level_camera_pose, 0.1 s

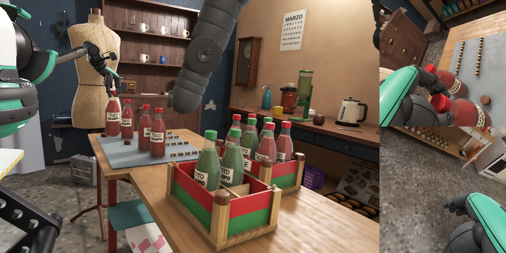R 58 8 121, -1 100 1, 100 1 -5, 96, tips 15 -12 123, 21 106 124, 4 106 125, -13 107 122, -28 104 102. L -352 112 1146, 2 100 3, -42 3 -91, 20, tips 15 -30 124, 23 -64 125, 6 -66 125, -10 -42 56, -22 -42 51. Base. Camera 368, 1 21 98, 100 -6 0
R514502280499600501600501495096t500500500i500500500m500500500r500500500l500500500 L412528537502600503458503409020t500500500i500500500m500500500r500500500l500500500 B500500500

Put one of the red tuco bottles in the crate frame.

R514502280499600501600501496096 L420525526502600503447503416005t503466484i498518493m500519491r500499500l501501501
